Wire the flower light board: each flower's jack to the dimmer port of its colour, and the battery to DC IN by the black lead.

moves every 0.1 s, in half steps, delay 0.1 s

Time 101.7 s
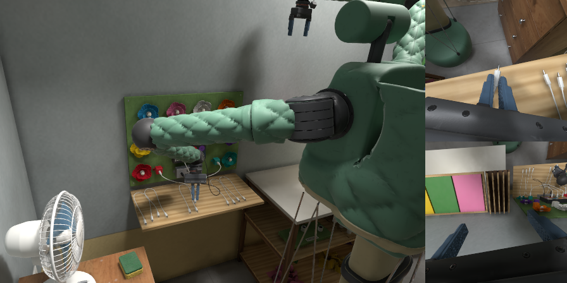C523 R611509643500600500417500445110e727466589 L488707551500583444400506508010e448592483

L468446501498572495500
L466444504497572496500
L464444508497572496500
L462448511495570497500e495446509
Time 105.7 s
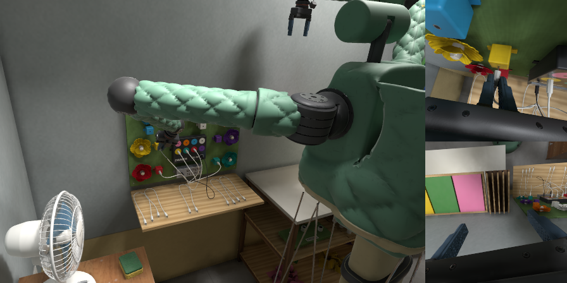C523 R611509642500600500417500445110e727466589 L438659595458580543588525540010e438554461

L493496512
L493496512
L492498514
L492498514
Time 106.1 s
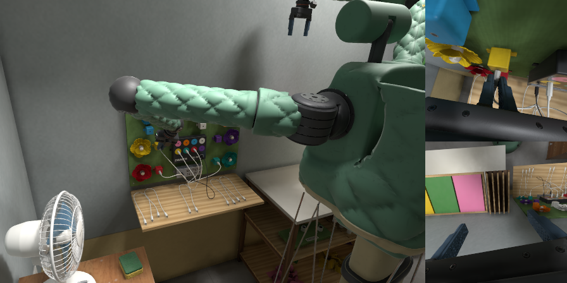C523 R611509642500600500417500445110e727466589 L437659596458581542588525540010e438554463

L493498512
hold
L493498512
hold
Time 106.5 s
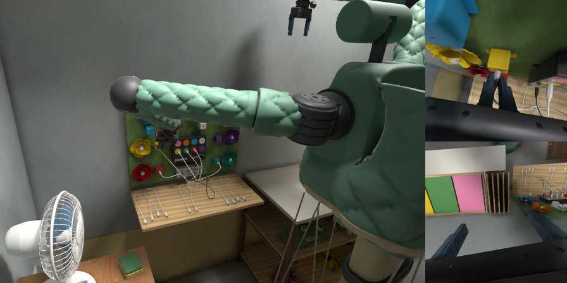C523 R611509642500600500417500445110e726466589 L437659596458581542588525540010e439554464

hold
L498498504
L502498496
L503498495
hold
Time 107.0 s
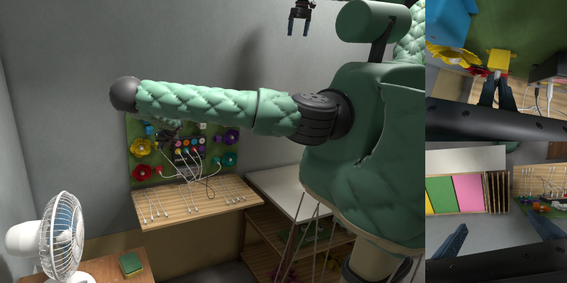C523 R611509643500600500417500445110e726466590 L437659596458580542588525540010e438554463

hold
L505494496
hold
hold
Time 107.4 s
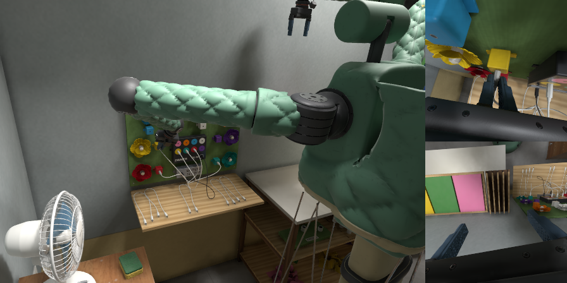C523 R611509643500600500417500445110e727466589 L437659596458580543588525540010e438555462

hold
L503494495500500500512
hold
hold
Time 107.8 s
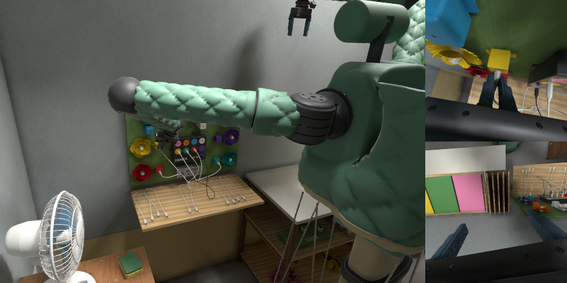C523 R611509643500600500417500445110e727466589 L437659596458580543588525540010e438554462

hold
hold
L507496488
L515492472
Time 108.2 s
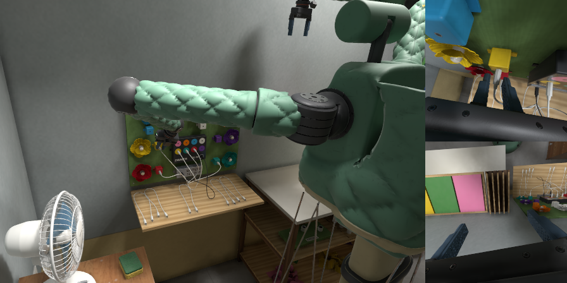C523 R611509642500600500417500445110e727466589 L437658595458580543588525540022e438554461

L531482455495488497500
L550474441489470492504
L567470438484454487500
L578474444481444481500e508486545
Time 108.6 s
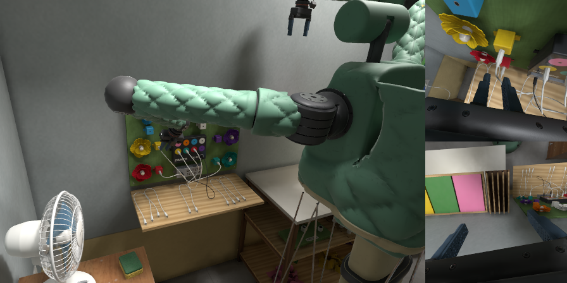C523 R611509642500600500417500445110e727466589 L445655585456584532583524551026e438553457

L588480454481438476500e509488559
L590488464482436474500e509500559
L594494473486434475500e512508566
L595504476489434474500
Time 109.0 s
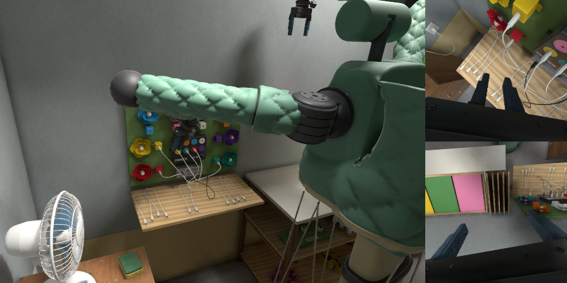C523 R611509643500600500417500445110e727465589 L463651576464593502555520581026e439550465

L593504484494434474500
L595512488498430474500
L594520494502430479500e510536541
L592526497504432484500
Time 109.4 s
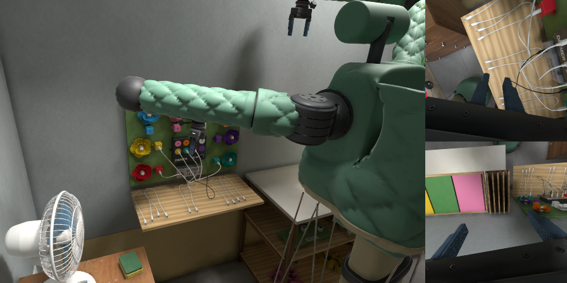C523 R611509643500600500417500445110e727466589 L483654573485598485512517598026e440555472

L591532504507434488500
L592538506506434492500
L586542510505434498500e516540550
L583548510504434505500
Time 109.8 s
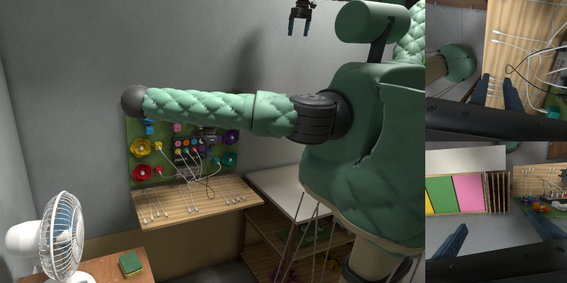C523 R611509643500600500417500445110e727466589 L503662574500599486463513592026e442563478

L584554513501436507500
L581558514497436510500
L577562514493436512500e538548582
L572566514490438515500
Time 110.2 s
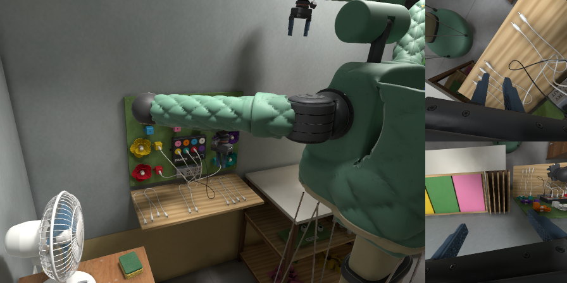C523 R611509643500600500417500445110e727466589 L521674577500599485423510564026e447572491

L565570514485440515500
L562574515479440514500
L554574513476442510500e560568575
L551578511475442509500
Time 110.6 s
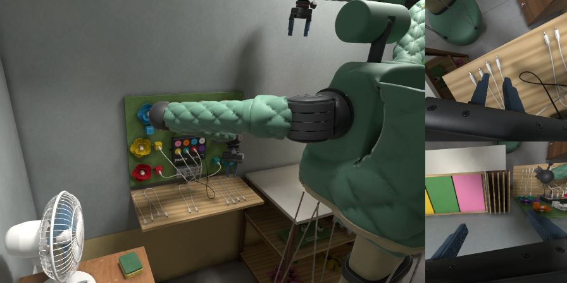C523 R612510643500600500417500445110e727466589 L536691581499596471402505521026e458585508

L543578509474446506500
L536576508474450502500
L527568505476454498500e548570526
L515558501480462499500
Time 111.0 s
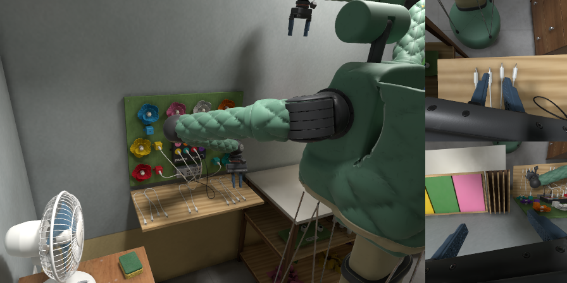C523 R611509643500600500417500445110e727466589 L545709583511588454402502480026e469600518

L507540499488474498500
L504528497492484498500
L501514498
L502504496500498500500
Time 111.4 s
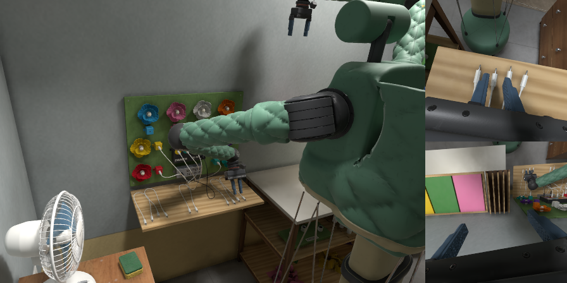C523 R611509643500600500417500445110e727466589 L547717584520583448407500463026e474610519

hold
hold
L498496499
hold
hold
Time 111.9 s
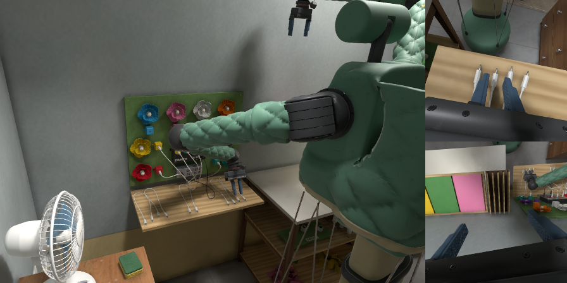C523 R612509643500600500417500445110e727466589 L547718584521583448407500463026e475610519

L496496498
hold
hold
hold
L502510496
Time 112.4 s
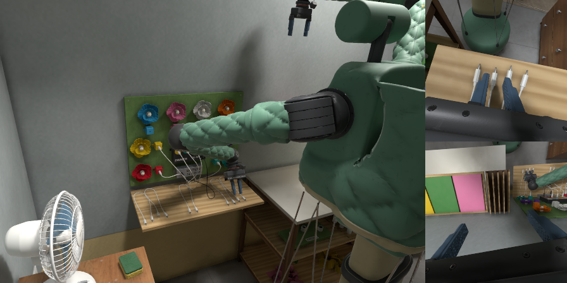C523 R611509643500600500417500445110e727466589 L546717584521583448407500463026e474610519

L502524496500502500500
L502530496
L499528497
L499522497
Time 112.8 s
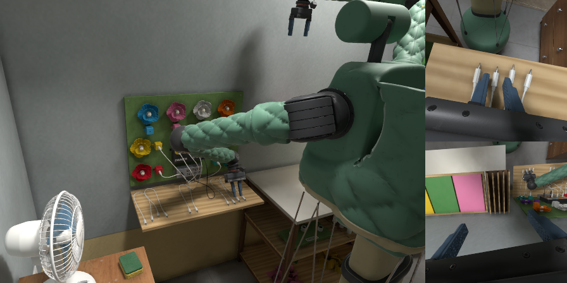C523 R611509643500600500417500445110e727466589 L547722584520583448407500464026e476613519

L499512497e515508510
hold
hold
hold
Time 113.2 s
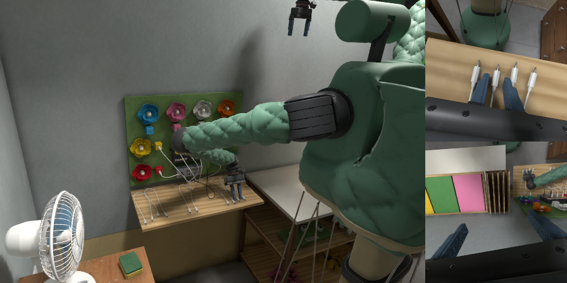C523 R611509643500600500417500445110e727466589 L547725584520583448407500463026e478614520

L499498497501500498474
hold
L499498497500500500500
hold
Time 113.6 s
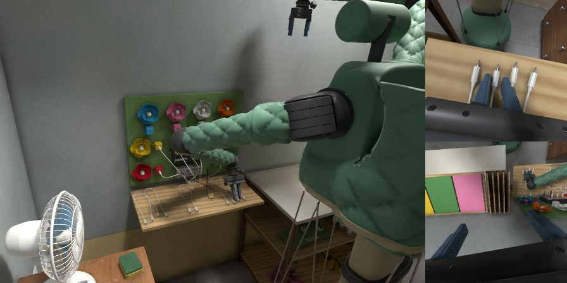C523 R611509643500600500417500445110e727466589 L547726584521583448407501463011e477614520

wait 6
L502498496
hold
hold
hold
L499488497500510500500
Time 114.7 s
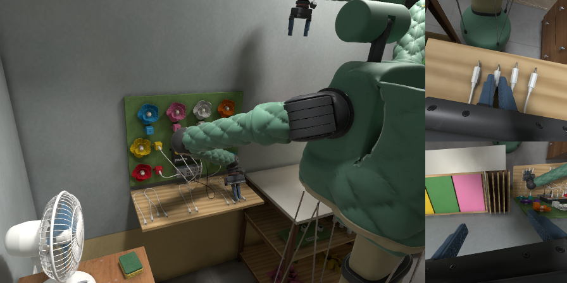C523 R611509643500600500417500445110e727466589 L547726584521583448407500464010e478614520

L499474502500522500500
L497456510500538500500
L493440517500552500500e524456553
L488424527500564500500e529440565
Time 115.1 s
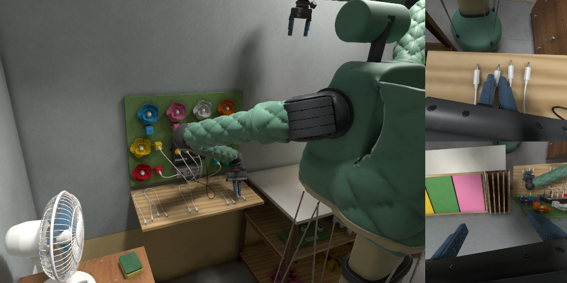C523 R611509643500600500417500445110e727466589 L546719585509583445401501485010e479611523

L485418533499570502500
L481418535499572502500
L481420535500572500500
L480420537500572500500e522428544
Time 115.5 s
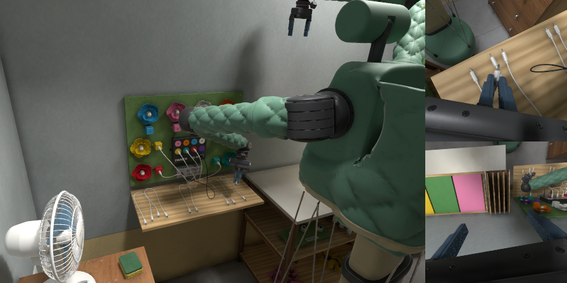C523 R612510643500600500417500445110e727466589 L543702593480583448407500537010e483596535

L478420536502574501500e519422540
L478424536502574501500e513424530
L478428536500574500500e512428524
L477432535500574500500e502426513
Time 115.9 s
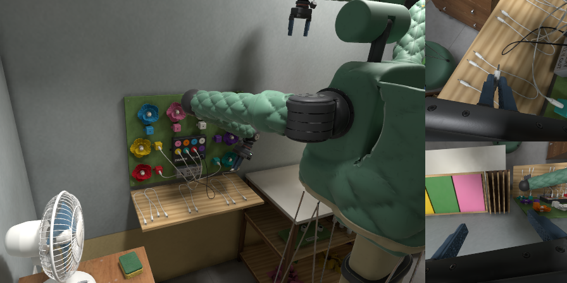C523 R611509643500600500417500445110e727466589 L538686602455583468441500581010e485578542

L476436532500574500500e499428506
L476438532500576500500
L477442531500576500500
L475446530502576501500
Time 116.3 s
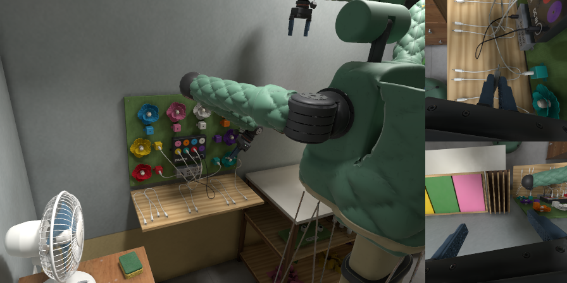C523 R612509643500600500417500445110e727466589 L533672610445583497494500600010e483561542

L475452530502578501500e476438473
L475458530500576500500e472442467
L475460530500576500500e467452460
L475468530500574500500e463472455
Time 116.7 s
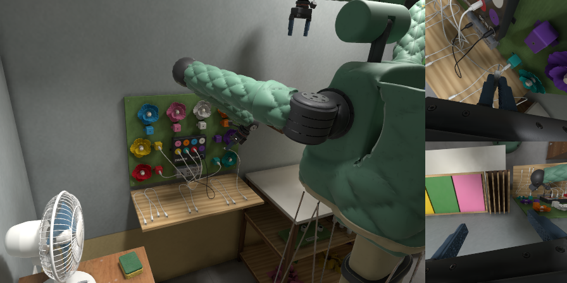C523 R611509643500600500417500445110e727466589 L528663617452583528551500586010e477546535

L477476531501570498500e451506444
L479486527501558498500e458522452
L480492525503548499500
L485494519502534501500
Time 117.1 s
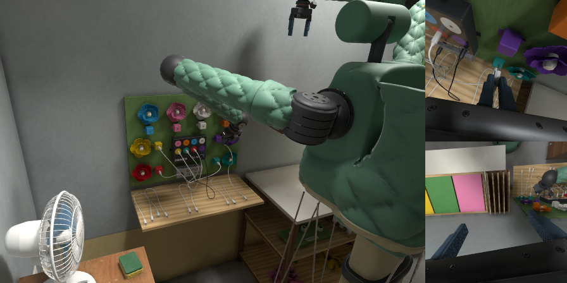C523 R611510643500600500417500445110e727466589 L524659624469583546583500556010e467542524

L491496513500520500500
L496496507
hold
L500498496500500500500
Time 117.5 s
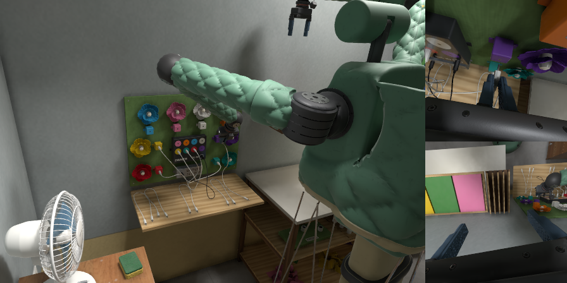C523 R612510643500600500417500445110e727466589 L522658628477583551591500541010e465541521

hold
hold
hold
hold
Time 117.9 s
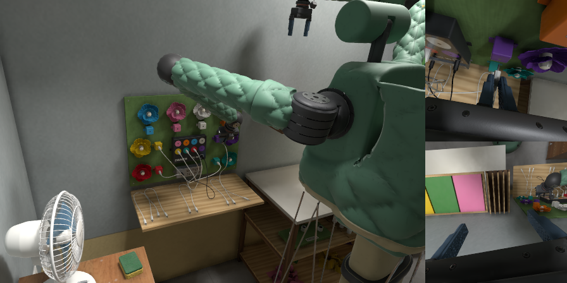C523 R611509643500600500417500445110e727466589 L522658627477583551591500540010e465541520

hold
hold
L500496500500498500500
L496494503498496499500
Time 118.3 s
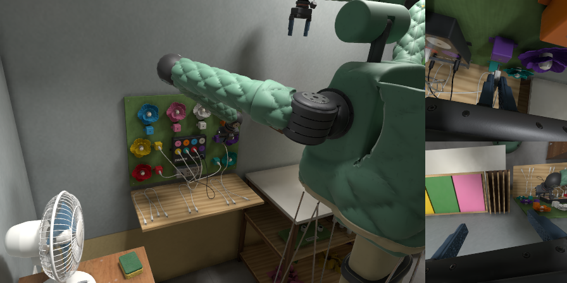C523 R611509643500600500417500445110e727466589 L522658627477583551591500541010e465541520

L495496504
L495496504
L495498504
L494496508
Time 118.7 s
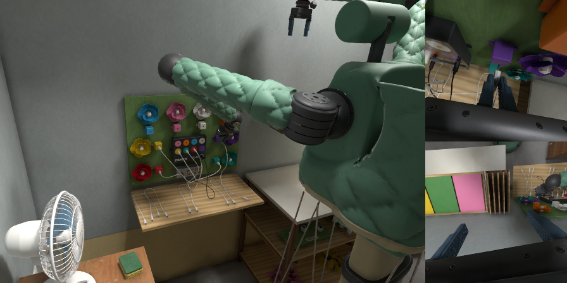C523 R611509643500600500417500445110e727466589 L521658629477583550591500542010e465541521

L494496511
L493496512
L493498512
L492498511
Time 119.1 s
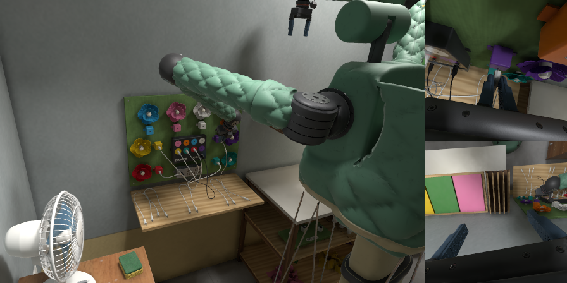C523 R611509642500600500417500445110e727466589 L520658631477584550591500542010e466541522

L491498513
L490498515
L489498517
L489498517
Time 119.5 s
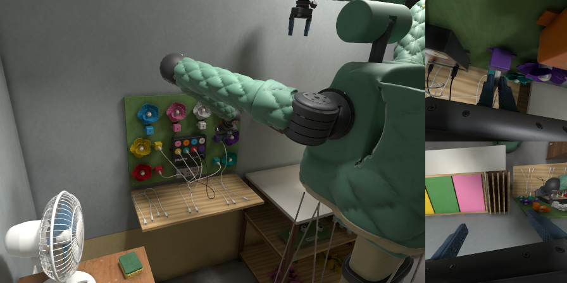C523 R612509642500600500417500445110e726466589 L519658633477584549591500542010e467541523

hold
hold
L496496503
L500496496
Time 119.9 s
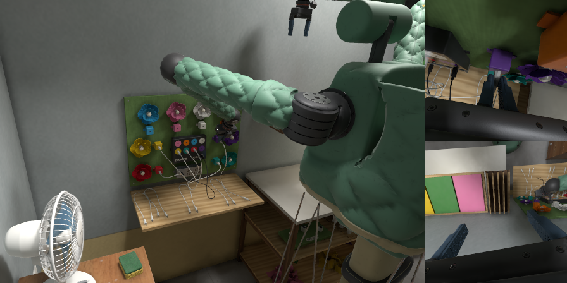C523 R611509642500600500417500445110e726466589 L519658633477585548591500542010e467541523

L501496494
hold
hold
L501494494
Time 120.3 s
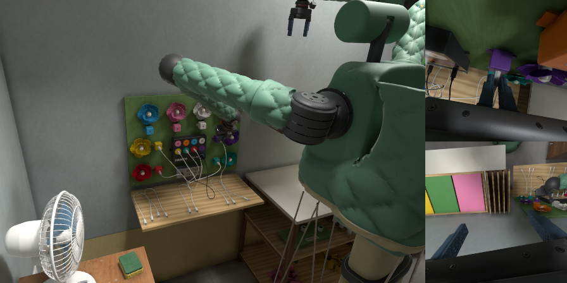C523 R611510643500600500417500445110e727466589 L519658633477583550591500542010e466541523

hold
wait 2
L501494494500500500512
hold
hold
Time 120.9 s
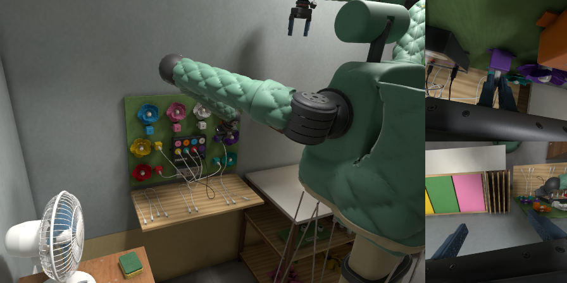C523 R611509643500600500417500445110e727466589 L519658633477583550591500542010e466541522

hold
L500498496
L506496485
L513492471500498500500
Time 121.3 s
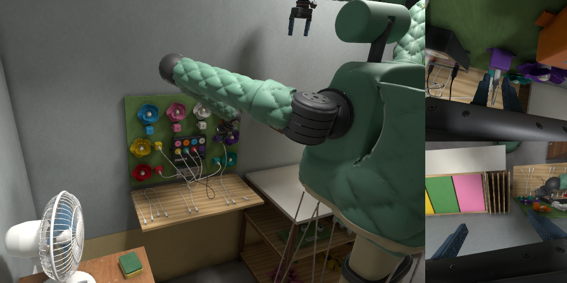C523 R612509642500600500417500445110e727466589 L520658632477583550591500542022e466541522

L524486451495484497500
L534482432489468492504
L543486423483452486500
L549494426480440482500e518508526
